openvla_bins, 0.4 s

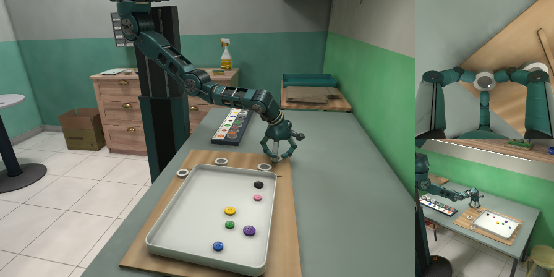R 260 78 1010, 4 91 40, -99 10 -12, 38, tips 0 -27 137, 24 14 137, -23 14 137. Base. Camera 509, -4 -91 -41

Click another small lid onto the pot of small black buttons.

128 128 128 128 128 128 38 128 128 126 126 127 126 130 127 126 128 128 128
